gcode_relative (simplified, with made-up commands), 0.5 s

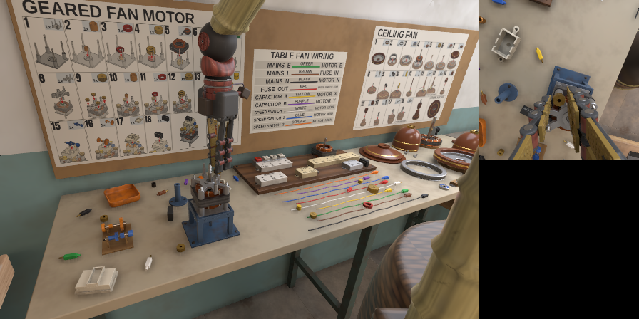R 436 418 181, 0 -1 -100, -71 -70 1, 24. Camera -174 368 459, 91 -1 -41, 1 -100 4

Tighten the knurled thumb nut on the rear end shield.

G91 G1 X-1.0 Y0.8 Z-5.7 A0.2 B-0.1 C59.0 S12.5
